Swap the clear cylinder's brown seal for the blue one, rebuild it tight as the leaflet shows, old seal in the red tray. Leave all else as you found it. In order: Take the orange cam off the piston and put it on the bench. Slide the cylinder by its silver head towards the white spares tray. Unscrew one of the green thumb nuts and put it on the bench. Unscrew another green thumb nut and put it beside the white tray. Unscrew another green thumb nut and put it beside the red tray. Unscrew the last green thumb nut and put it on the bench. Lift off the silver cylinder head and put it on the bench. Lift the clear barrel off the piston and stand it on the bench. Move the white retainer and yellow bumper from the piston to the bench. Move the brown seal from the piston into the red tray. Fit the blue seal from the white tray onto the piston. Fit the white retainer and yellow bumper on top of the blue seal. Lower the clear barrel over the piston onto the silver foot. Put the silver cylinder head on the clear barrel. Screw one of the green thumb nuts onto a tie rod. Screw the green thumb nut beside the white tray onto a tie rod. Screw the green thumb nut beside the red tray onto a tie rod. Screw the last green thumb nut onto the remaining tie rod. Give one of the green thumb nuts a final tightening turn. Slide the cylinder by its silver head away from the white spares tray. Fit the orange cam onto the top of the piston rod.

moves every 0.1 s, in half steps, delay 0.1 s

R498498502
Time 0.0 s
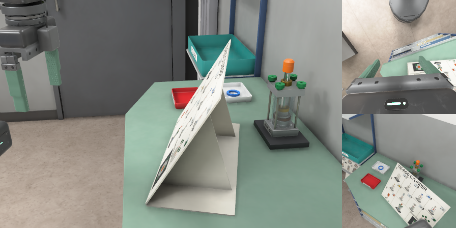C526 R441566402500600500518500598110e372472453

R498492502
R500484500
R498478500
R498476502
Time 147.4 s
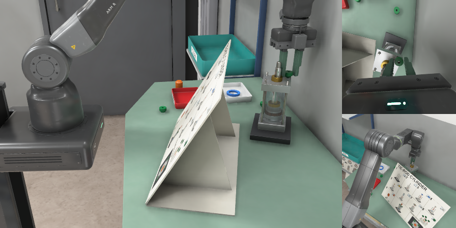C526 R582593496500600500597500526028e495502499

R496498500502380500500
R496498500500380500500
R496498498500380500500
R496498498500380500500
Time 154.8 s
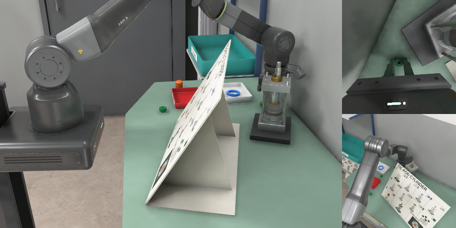C526 R580634521500600500428500431022e505520515

hold
R498500498500500500514
hold
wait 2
R498488500
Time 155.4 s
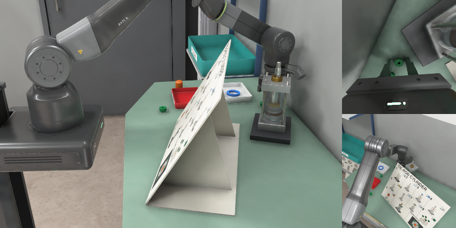C526 R580634521500600500428500431036e505520515

R498472500
R488458501500498500540
R471452503500498500540
R455440503500492500532
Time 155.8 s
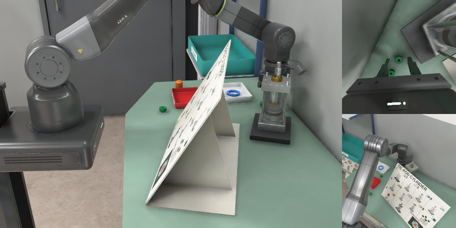C526 R579629521500600500428500431057e503517514

R444420497500482500500
R446402484500474500500
R455392471500472500500
R471392456500470502500
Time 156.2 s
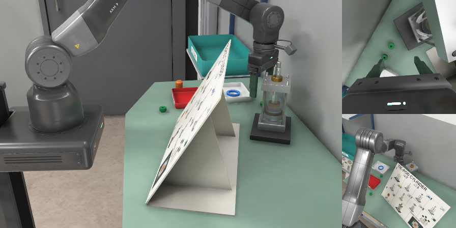C526 R569613520501600500437500423090e492502512

R486396444500470502500
R502402432500470502500
R515406423500472500500
R525420420500474500500
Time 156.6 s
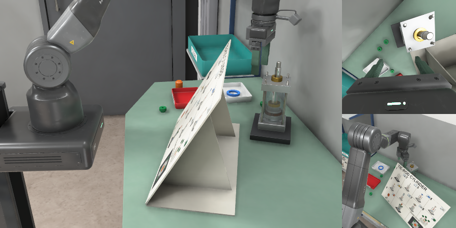C526 R565591509500600500456500410089e482492504

R529436425500480500500
R527462441500488502500
R519486460
R509500479500498500500
